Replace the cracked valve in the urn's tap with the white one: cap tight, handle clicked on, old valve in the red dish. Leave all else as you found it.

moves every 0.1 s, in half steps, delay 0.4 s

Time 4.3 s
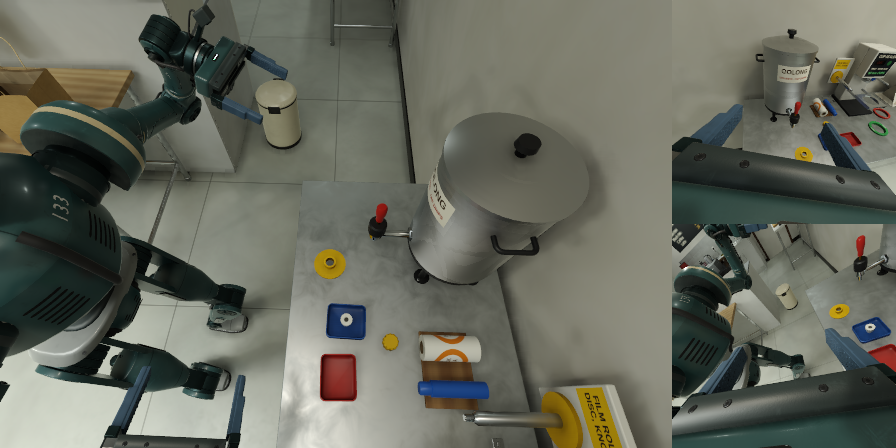C560 R448618257492546588595530493110e402640182 L465603379590534473468511406110e390647425

hold
R500506500 L500506500
R500518500e500518500 L500518500e500518500
R500534500e500536500 L500536500e500534500
R500548500e500546500 L500548500e499548499
R500552500e496548499 L500552500e497552494
R500548500e497544500 L500548500e498548496
R500542500e500540500 L500542500e500540500
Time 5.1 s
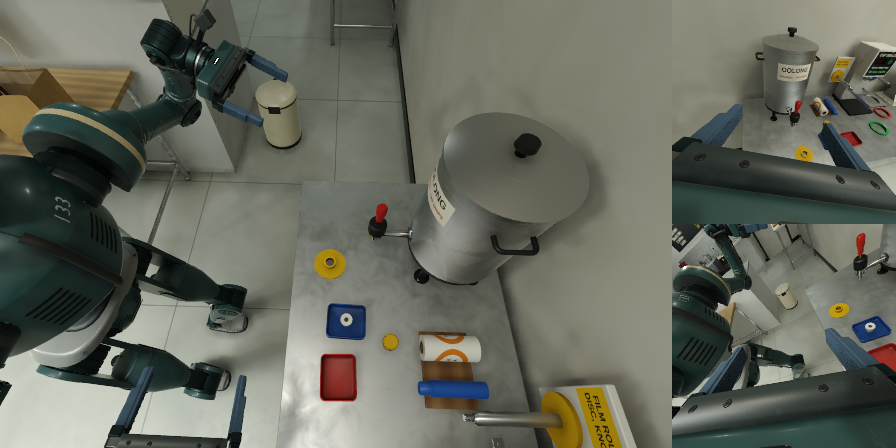C560 R448622257492546588595530493110e402644182 L465607379590534473468511406110e389651425

R500542500e500542500 L500540500e501540501
R500538500e503540500 L500536500e503536503
R500522500e507530501 L500524500e506522508
hold
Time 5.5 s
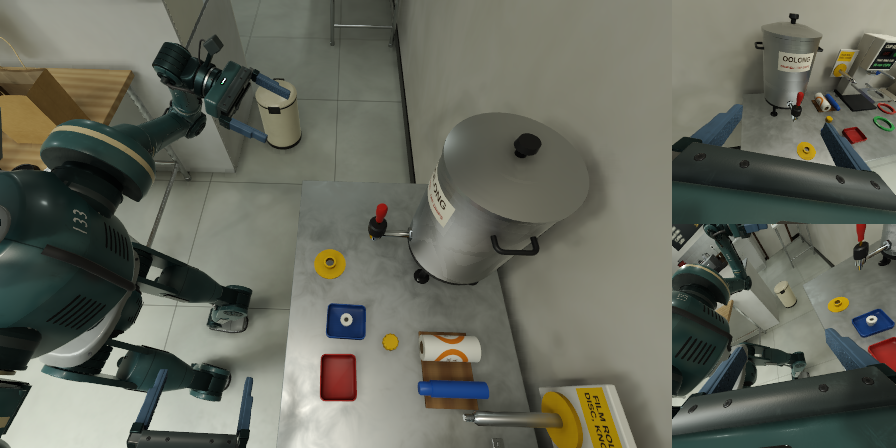C560 R448632257491546588595530493110e401653182 L465617379590534473468511406110e389661424

hold
R500500500 L500498500
hold
hold
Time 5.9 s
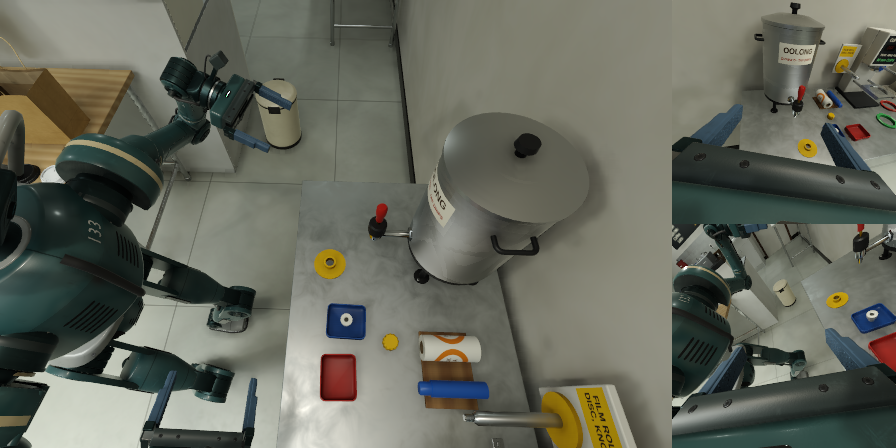C560 R448637257492546588595530493110e402659182 L465622379590534473468511406110e390666425

B502498503
B508493513
B517485529
B526478544
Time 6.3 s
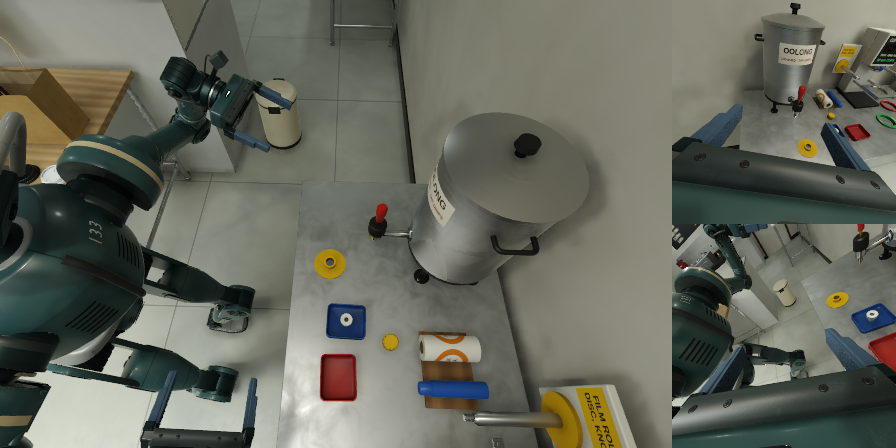C560 R448637257491546588595530493110e402660182 L465622379590534473468511406110e390666425

B532473554
B536471559
B536471559
B532474553
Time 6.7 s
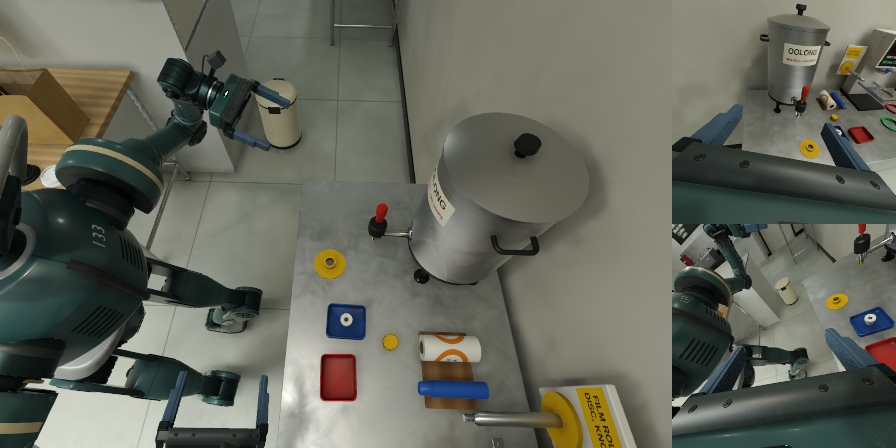C560 R456637258485546587595530500110e416660179 L465622380592534480475511404110e386666421

B525479543
B516486527
B507494512
hold
